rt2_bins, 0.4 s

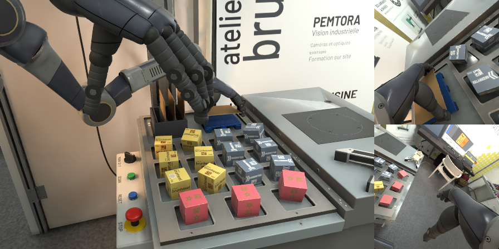R 398 -24 1040, 0 0 -100, 100 0 0, 96, tips 15 -12 123, 21 106 124, 4 106 125, -13 107 122, -28 104 102. L 531 555 757, -1 2 -100, -97 -25 0, 96, tips 16 17 120, 21 -113 119, 4 -113 121, -13 -112 119, -28 -108 100. Base. Camera 458 -308 1157, -5 89 -44, 100 4 -2

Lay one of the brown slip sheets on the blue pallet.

0 128 128 128 128 128 128 0 128 128 128 128 128 128 128 128 128 128 128 128 128 128 128 127 129 116 125 122 130 0 129 130 127 128 124 127 128 128 128 128 126 127 128 128 128 128 128 128
